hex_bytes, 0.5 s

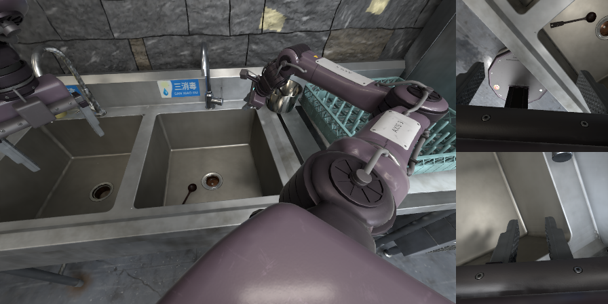R 76 434 661, -38 80 46, 19 -42 89, 30. L -319 261 251, 0 100 0, 63 0 78, 110. Camera 812, 0 74 67, 100 0 0

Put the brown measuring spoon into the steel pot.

9C22BEAB39AF75942FB99800800800800800800000
